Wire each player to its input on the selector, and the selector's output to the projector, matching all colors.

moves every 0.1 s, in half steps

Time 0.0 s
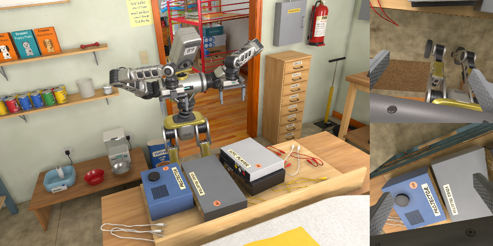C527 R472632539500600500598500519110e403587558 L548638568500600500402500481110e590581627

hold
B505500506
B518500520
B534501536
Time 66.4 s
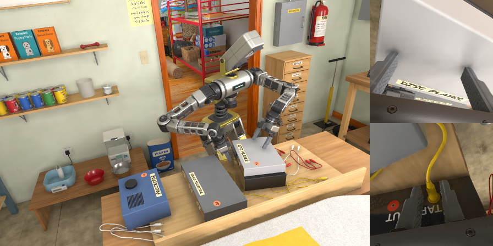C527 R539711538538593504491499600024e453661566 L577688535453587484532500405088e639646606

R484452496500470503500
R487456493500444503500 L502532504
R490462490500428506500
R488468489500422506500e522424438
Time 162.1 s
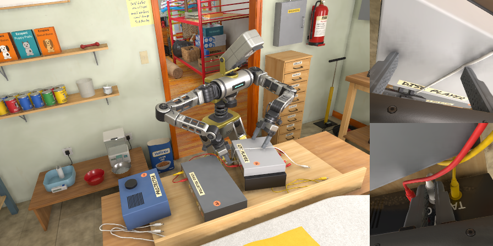C527 R538712530540592502492501600010e454640557 L577688535454587483531498405087e638650606

R497512494
R503512494
R510512498
R510510501
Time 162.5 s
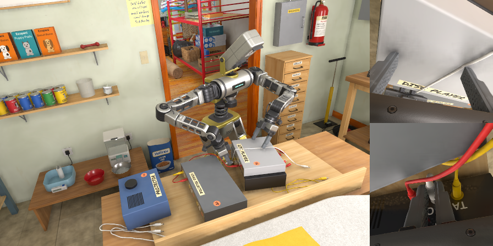C527 R538712529539592503492500600010e454639556 L577688535454587483531497405087e638650606

hold
hold
R513510501
R516510501
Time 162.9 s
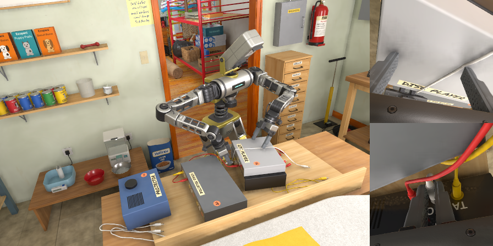C527 R538712529539592503492500600010e455639556 L577688535455587483531498405087e638650606

hold
hold
R507506501
R500502500
hold
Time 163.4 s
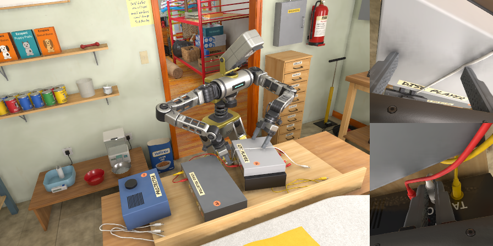C527 R538711529539592503492500600010e454639556 L577688535454587483531498405087e638650606

hold
R501504499
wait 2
L507514501
L504500498
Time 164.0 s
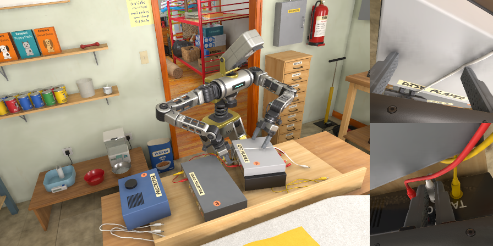C527 R538711529539592503492500600010e454639556 L577688535455587483531498405087e638650606

R494506500 L503494491
R490506502 L504494484
R493508502 L502502486
R499508501 L501516493
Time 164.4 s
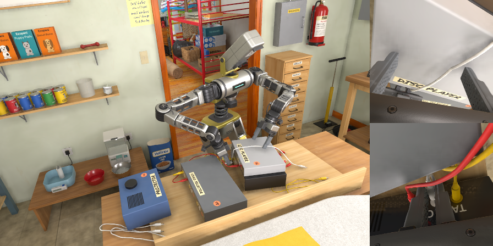C527 R537712530539592503492500600010e453640557 L577687533455588485532500405088e635648604

L500526497
R501502499500502500500 L501526499
L501528499
hold
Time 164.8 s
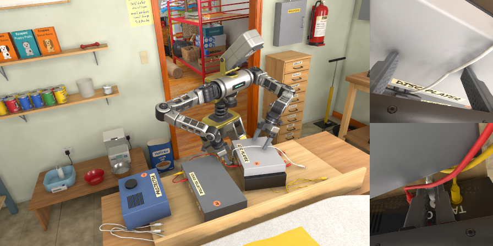C527 R537713530539592503492500600010e454639557 L577688532455588484532500405087e635649604

hold
hold
hold
R500504497
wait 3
R500502497
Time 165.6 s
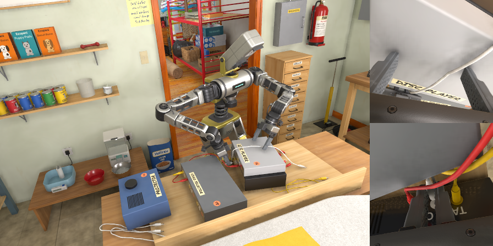C527 R537713530539592503492500600010e454639557 L577688532455588484532500405087e635649604

R503502497500500503500
R506502497500500506500
R510502498500500506500
R513502498
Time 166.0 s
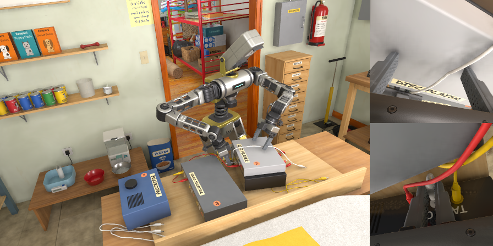C527 R538713530536593503492500600010e455639555 L577688532455588484532500405087e635649604

R513504498
R507504498500500500500
hold
hold
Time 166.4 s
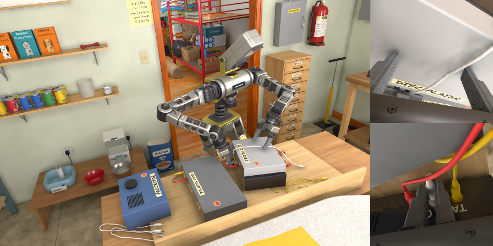C527 R539713530536593502493500600010e456639554 L577688532455588484532500405087e635649604

R513504498 L499528499
R521504498 L497528500
R528502499 L493528502
R528502499 L489530503
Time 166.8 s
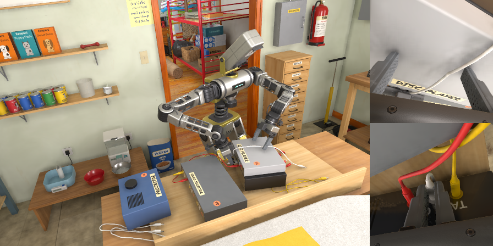C527 R542713530534594503493500600010e458638551 L577688532455588484532500405087e635649604

hold
hold
R508504497 L494528503
R498504496 L499528504
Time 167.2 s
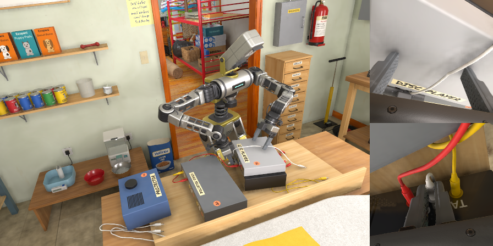C527 R542713530534594503492500600010e458638551 L577688532455588484532500405087e635649604

R496504496 L500528503
hold
R497502497500500500500
hold
R497502497500500500514 L502526504
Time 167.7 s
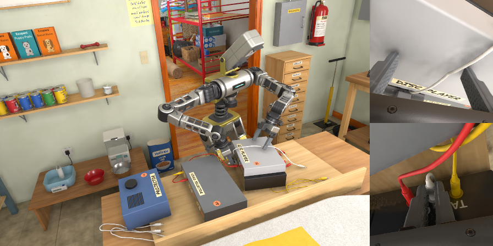C527 R542713530536593503492500600010e458638552 L577688532454587484532500405087e635649604

L501512501
R497498497 L501494501503500497460
R494480497 L501472501501500499460
R489454498 L506452505500500497460
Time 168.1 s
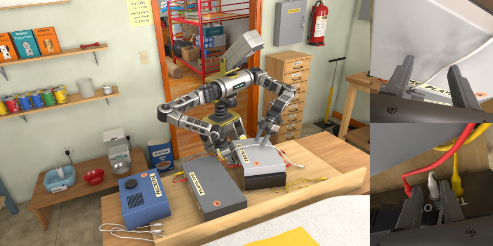C527 R540710530536593503492500600024e457639553 L577685533455588485532500405047e635648604

R489424500 L531454534500500494477
R494402500 L560466562501502490500
R501386499 L581476581502502489500
R506378500 L585480588502502486500
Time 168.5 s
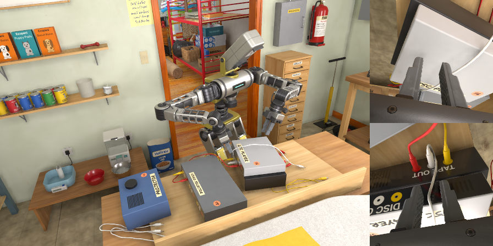C527 R539688529536593502492500600024e453639557 L590677546462591486531498405024e647644611

R507376498501500501500 L588482590504502484500
R507374498 L589484592504502484500
R510374498501498501500 L591484590502502486500
R517378499500494503500 L590484592502502486500
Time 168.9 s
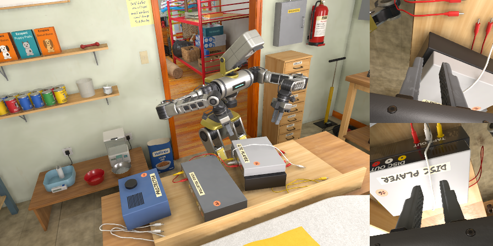C527 R541662529535594503491500600024e457636553 L609674565472595487530496405024e662641627

R547398500500484503500 L590484592504502484500
R581426499499474504500e580432435 L590484592504502484500
R606460498499466507500 L591484590502502486500
R617486497497466509500 L590482592502504486500
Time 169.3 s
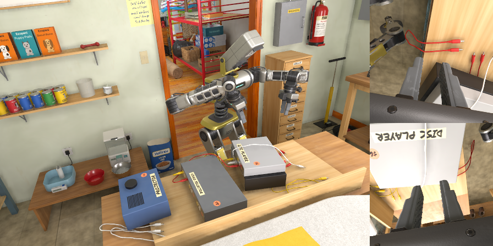C527 R555648529531595508475500597024e473623540 L625671582481597488529494404024e672638646

R624502498499470507500 L590482592504504484500
R627504496496480504500 L589482592504502484500
R627502496493488502500 L590482592501502484500
R629504494489494498500 L590482592501504484500
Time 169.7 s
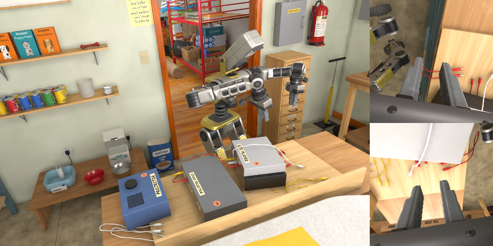C527 R585648528525596510458502591024e498614531 L646666603493599489526491404024e676636669

R627512490487502493500 L588482590502504486500
R623526486486508492500 L588482588502502486500
R603556481490512496500 L588482588501502484500
R578588477496512502500e569520499 L588482590501502484500
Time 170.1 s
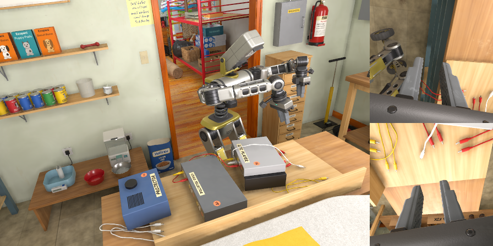C527 R606654526528596501462510592024e520612530 L663663620502599490523489403024e673635691

R560608474502514504500 L587482589502502486500
R550616473503514506500 L582484582502502486500
R544620473504514507500 L565488566501502487500
R543620474504514507500 L545490545500502492500
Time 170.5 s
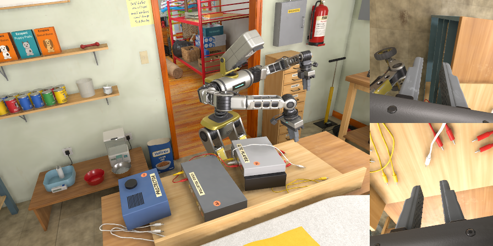C527 R619680520522597501472505596024e534621530 L681659638513599490520488403024e665634708

R543618474504516507500 L523494522501502496500
R542612476504514507500 L507498507
R533590482504512507500
R522564488504508504500
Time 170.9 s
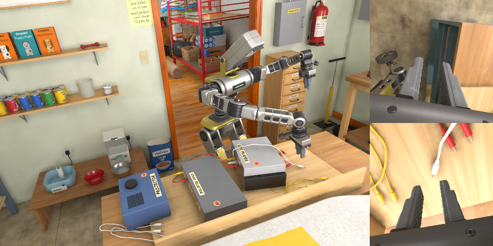C527 R627700516517598503480500598024e548633534 L682658640514599491519488403024e664634710

R510534493501504501500
hold
R500502497
hold
hold
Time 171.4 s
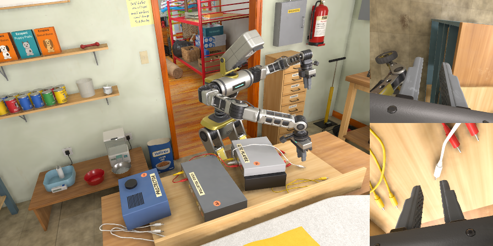C527 R628703516517598503481500598024e551636535 L682658640514599491519488403024e664634710

hold
hold
R500498500
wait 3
R500510506499510507500
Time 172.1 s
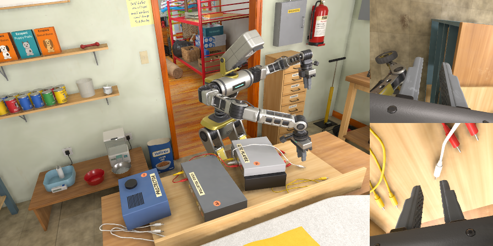C527 R628703516517598503481500598024e551636535 L682658640514599491519488403024e664634710

R502520510498520514500
R503534517498530520500
R503544517499534524500
R503554514499526518500
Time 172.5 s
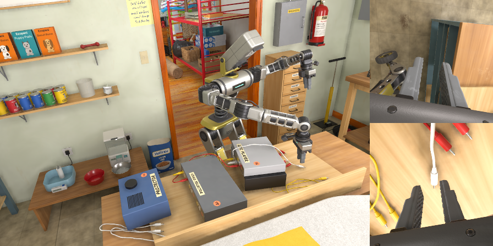C527 R629710519504600500501500600024e560639541 L682658640514599491519488403024e664634710

R502554507
R499542501499504501500 L500500500
R500528500500502500476
R500514500500500500500
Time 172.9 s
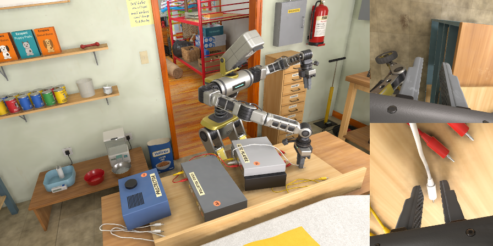C527 R629719519500600500507500600013e564645545 L682658640514599491519488403024e664634710

hold
hold
hold
hold
R500502500500500500510
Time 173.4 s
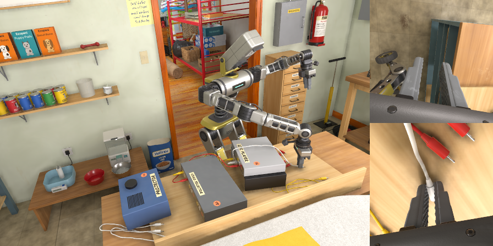C527 R629719520500600500507500600010e564645545 L682658640514599491519488403024e664634710

R500502500500500500508
hold
hold
R500502500
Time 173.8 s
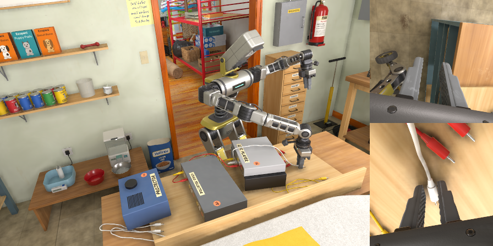C527 R629719520500600500507500600018e564645545 L682658640514599491519488403024e664634710

R500506500
R500506500500500500482
hold
R500502500
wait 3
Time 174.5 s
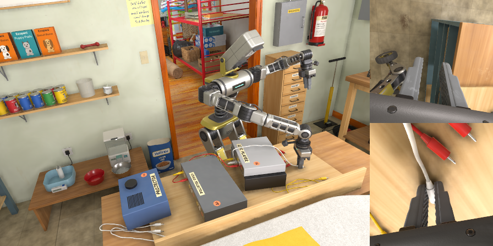C527 R629720519500600500507500600010e564646545 L682658640514599491519488403024e664634710

R499478499
R496452496
R481424482500498500500
R462408470501496499500
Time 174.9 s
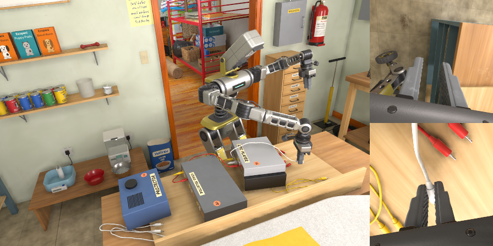C527 R626709517500600499505501600010e561640542 L683658640514599491519488403024e664634710

R449398458
R443396455501496499500
R442396454
R440398453500496497500
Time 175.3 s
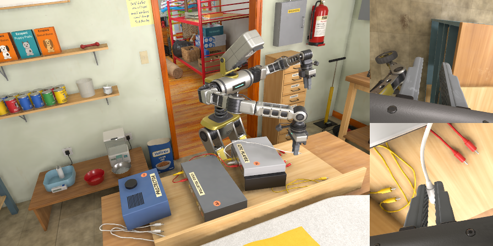C527 R614686507502600500503500600010e547627534 L682658640514599491519488403024e664634710

R430410449500496497500
R417426445501494499500
R403452443501494499500
R393476444500496497500
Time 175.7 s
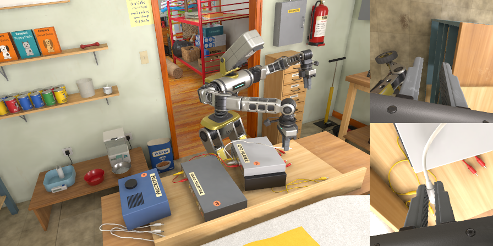C527 R599673497504600500499500600010e532620529 L682658640514599491519488403024e664634710

R386494446500496497500
R384504449500496497500e403500492
R382518456500496497500
R380526465500496497500
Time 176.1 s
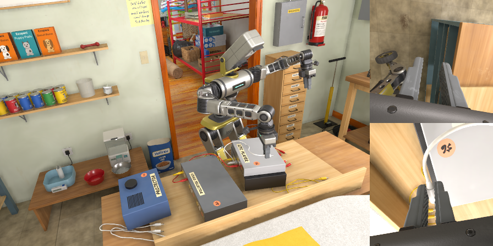C527 R574674487506600500497500600010e511620527 L682658640514599491519488403024e664634710

R382536472500494497500
R382540477500494497500
R381538484500494497500
R378530490500494497500
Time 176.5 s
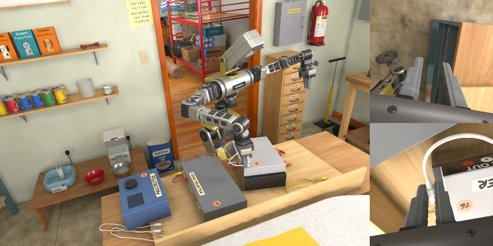C527 R545682481509600500492500600010e490626530 L682658640514599491519488403024e664634710

R375522499501494499500
R373514504501494499500
R374508511500494497500
R376504518500494497500
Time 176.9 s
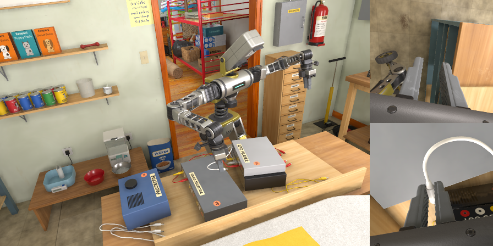C527 R518685483511599501487500599010e472631539 L682658640514599491519488403024e664634710

R376502527501494496500
R378502534501494496500
R380500541501494496500
R383494549501494499500e447538571
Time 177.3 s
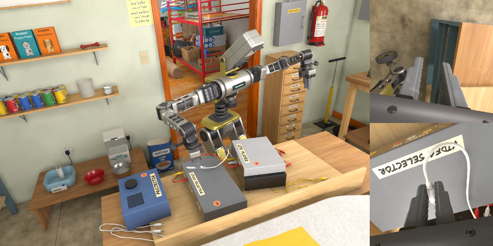C527 R492685491515599502483500598010e456637553 L682658640514599491519488403024e664634710

R387488556501494499500
R393486562501492496500
R396484570503492497500
R399486576503494497500e465504582
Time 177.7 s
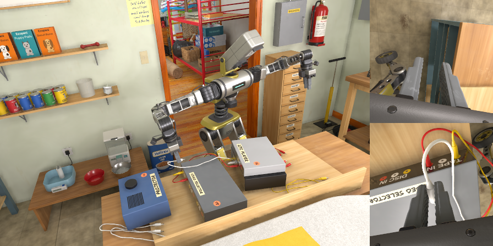C527 R469682504517598504477500597010e447645569 L682658640514599491519488403024e664634710

R405500581503494497500e464476595
R411516587501494496500e469470594
R420534586501494496500
R431548583500494497500
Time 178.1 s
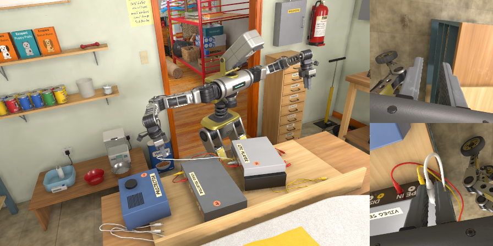C527 R453685520520598505474500597010e441641589 L682658640514599491519488403024e664634710

R449546567501494499500
R463532548501496499500e499510542
R481516523e501512520
R493506507e500504506
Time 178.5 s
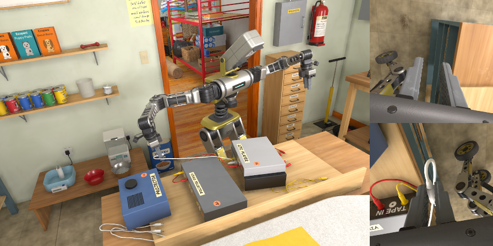C527 R444693531521598506471500596010e440643600 L682658640514599491519488403024e664634710

Re500500497
hold
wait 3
R501500499 B500500499
R503500497 L500500497 B500500496
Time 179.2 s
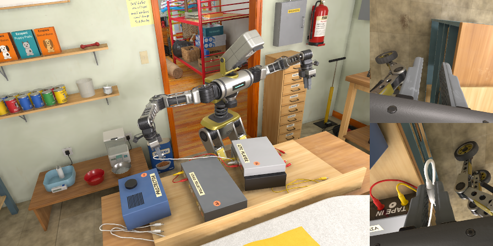C527 R444693531521598506471500596010e440643599 L682658640514599491519488403024e664634710

R505500494500498500500 L501500493 B500500494
R507500493 L501500490500502500500 B500500492
R510500492500498500500 L498500490 B500500490
R512500489500496500500 L498500490500502500500 B500500487
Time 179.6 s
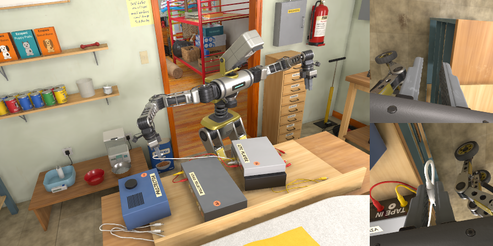C527 R443693532521598506472500596010e439643601 L682658635513599490516488402024e666634706

R516500485500496500500 L498500490500504500500 B500500485
R519500482500496500500 L501500490 B500500483
R522500480500494500500 L499500492 B500500481
R525500476500494500500 L498500493 B500500480
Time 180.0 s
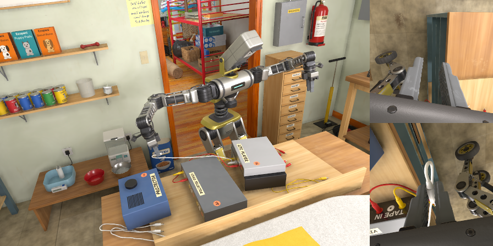C527 R441693534521598506473500596010e437643603 L681658627513599489510488401024e670634698

R527500473500492500500 L498500493500502500500 B500500479
R531500471500492500500e502506468 L499500494 B500500478
R533500470500492500500e501504468 L499500494 B500500477
R534500468500492500500e501498464 L499500494 B500500476
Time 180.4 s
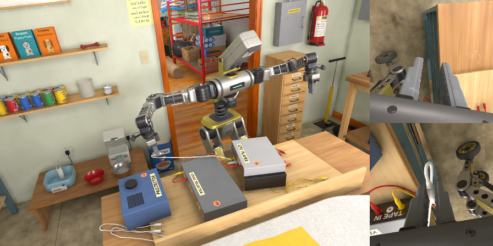C527 R440693535521598506474500597010e434643604 L680658617512599488502488401024e674634689

R533500467500492500500 B500500476
R535500466498490499500 L501500498500502500500 B500500476
R536500466498490499500 B500500476
R537500464500490500500 L500500500 B500500476
